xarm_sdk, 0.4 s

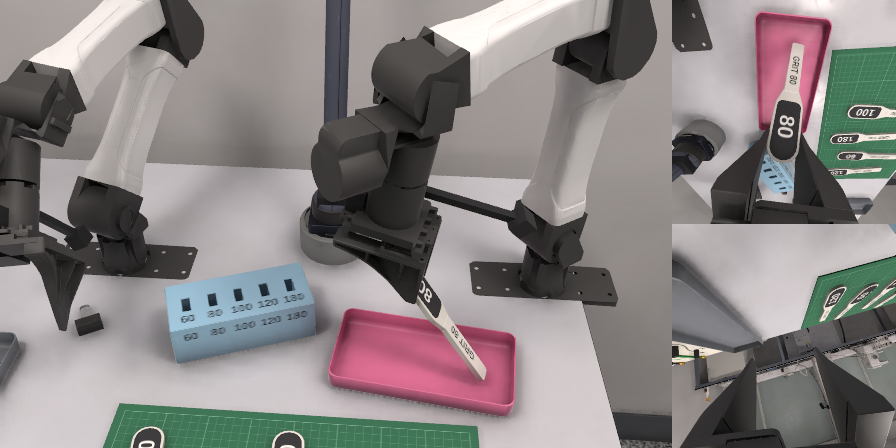R 291 -317 113, 79 14 -60, -8 99 11, 75. L 221 111 138, -3 -12 -99, 97 -25 1, 35. Camera 797 65 693, -77 -6 -63, -8 100 0
right.set_servo_cartesian([290.9, -316.7, 113.3, 169.4, 52.1, 176.5])
right.set_gripper_position(850)
left.set_servo_cartesian([221.4, 110.8, 138.0, 179.6, 7.2, 75.4])
left.set_gripper_position(401)

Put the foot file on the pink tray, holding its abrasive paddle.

left.set_servo_cartesian([212.7, 77.4, 86.1, 179.2, 7.1, 74.8])
left.set_gripper_position(382)
